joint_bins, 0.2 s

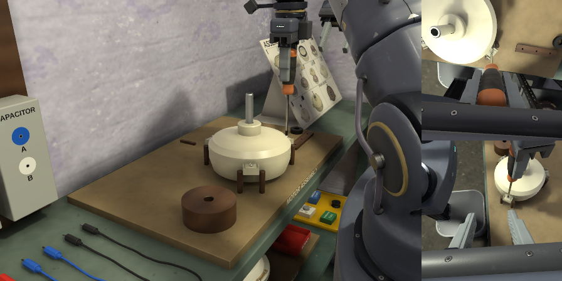R joints 72 9 37 97 15 89 -127, 330 -342 277, 1 70 -71, 100 0 1, 46. L joints -51 57 6 63 -17 78 65, 389 -210 230, 0 0 -100, 7 -100 0, 29. Torso joints 542. Base. Camera 60 577 405, 53 -77 -37, -83 -56 -3

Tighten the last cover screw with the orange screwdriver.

128 128 128 128 128 128 128 108 135 131 144 126 115 132 53 1 128 128 128 128
